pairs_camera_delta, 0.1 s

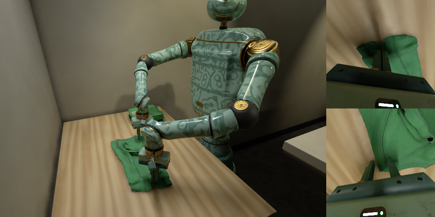R -110 159 975, 0 92 39, -93 14 -34, 36. L -33 273 693, 0 91 41, -96 -11 24, 2. Base. Camera 560, 0 -92 -40

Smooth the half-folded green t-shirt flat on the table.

R: position x=+0 y=+2 z=+1 rotation rx=+0.0 ry=+0.0 rz=+0.0 | L: position x=+0 y=+0 z=+0 grip=-2 | base forward=+0 left=+0 turn_left=+0.0
